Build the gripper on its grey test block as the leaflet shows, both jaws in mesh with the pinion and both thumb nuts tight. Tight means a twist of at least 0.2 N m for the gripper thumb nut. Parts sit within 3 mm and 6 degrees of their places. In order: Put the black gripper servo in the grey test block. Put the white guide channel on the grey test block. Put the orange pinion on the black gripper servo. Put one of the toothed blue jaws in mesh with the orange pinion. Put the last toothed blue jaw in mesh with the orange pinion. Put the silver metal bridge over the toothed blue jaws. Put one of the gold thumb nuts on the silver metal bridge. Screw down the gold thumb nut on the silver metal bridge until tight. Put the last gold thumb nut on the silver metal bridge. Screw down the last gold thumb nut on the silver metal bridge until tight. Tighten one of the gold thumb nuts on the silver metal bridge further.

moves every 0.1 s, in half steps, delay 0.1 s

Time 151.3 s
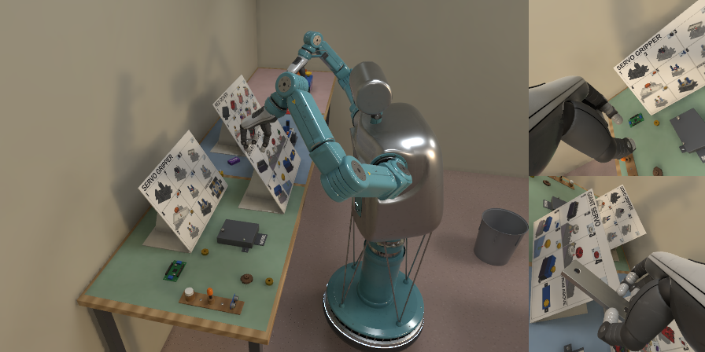C535 R529669665500600500416500446011t518528607i518565608m506544563e596671690 L489649498500600500600500496014t515474624i515432626m507457574e545643446

hold
hold
hold
hold
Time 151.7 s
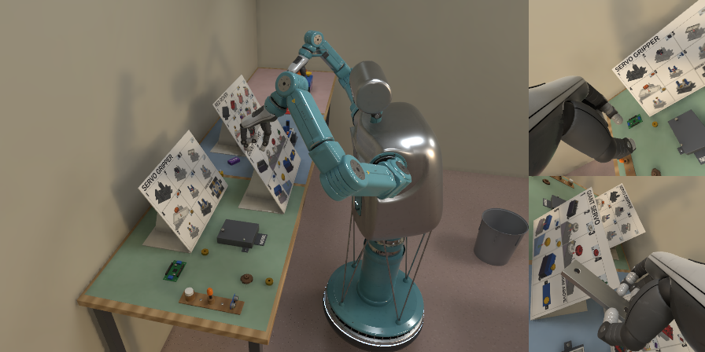C535 R529668665500600500416500446011t518528607i518565608m506544563e596671691 L489649498500600500600500496014t515474624i515432626m507457574e545643447

hold
hold
R494524516500490500500
R486550533500478500500
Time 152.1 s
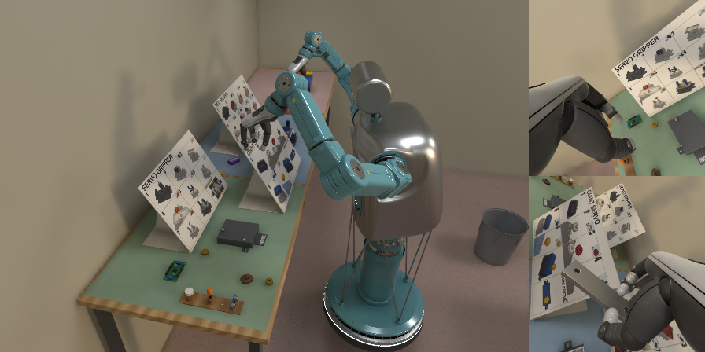C535 R529670667500600500418500443011t518528607i518565608m506544563e597672691 L489649498500600500600500495014t515474624i515432626m507457574e545643447

R481570545500472500500
R480578547500468500500
R479584552500466500500
R479584552500464500500
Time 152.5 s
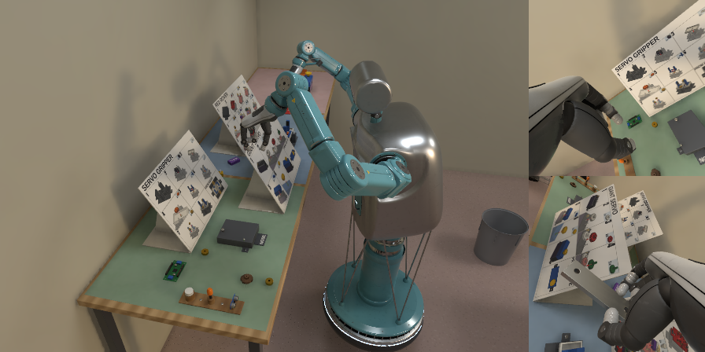C535 R525684675500600500430500428011t518528607i518565608m506544563e599674691 L489649498500600500600500495014t515474624i515432626m507457574e545643447

R479584552501464502500
R477584550501464502500
R479584550502466499500
R479586550502466499500
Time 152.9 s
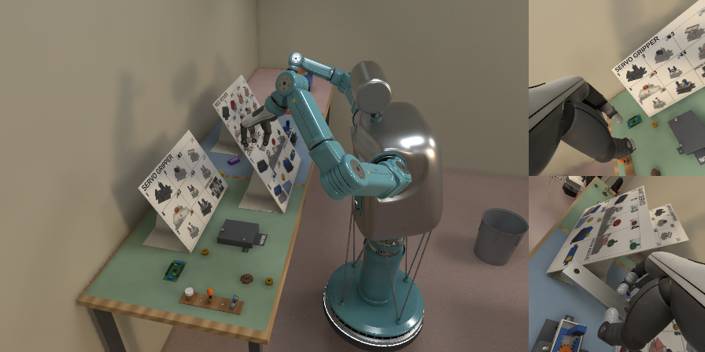C535 R521703686500600499452499413011t518528607i518565608m506544563e595675691 L489649498500600500600500495014t515474624i515432626m507457574e545643447

R480588547502468501500
R483590542502470501500
R488588530502478499500
R491584521502486499500e464512491
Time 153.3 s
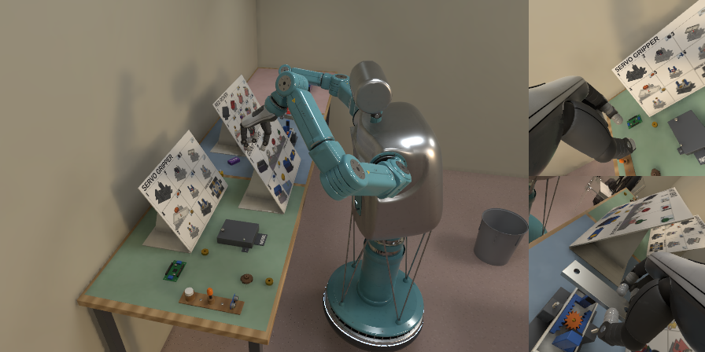C535 R517722696500600500472500404011t518528607i518565608m506544563e583676690 L489649499500600500600500495014t515474624i515432626m507457574e545643447

R494570510e480510495
R499552504501498502500e493510498
R500528500
R500508500
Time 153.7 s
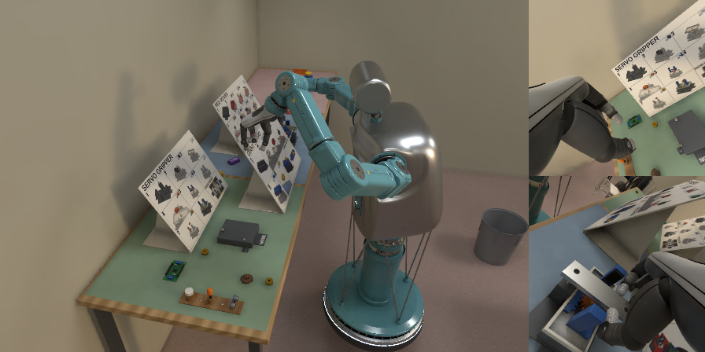C535 R516735698500600500477500403011t518528607i518565608m506544563e578679688 L489649498500600500600500495014t515474624i515432626m507457574e545643447

hold
hold
R498502501500500494500
R496502501499498490500
R494504500499498488500
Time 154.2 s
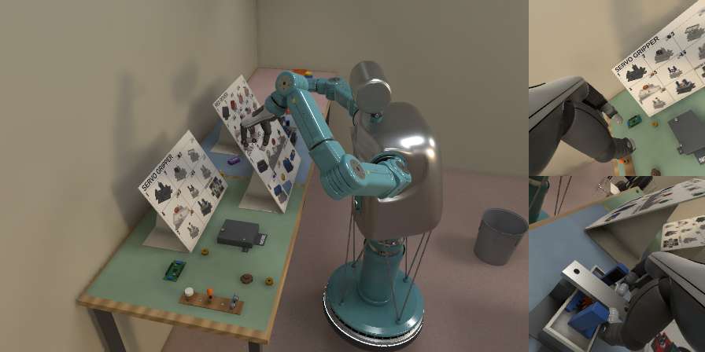C535 R516736698501600500477500403011t518528607i518565608m506544563e577679688 L489649499500600500600500495014t515474624i515432626m507457574e545643447

R496504499499498488500
R498504499499498490500
R498504501500498494500
R498506501
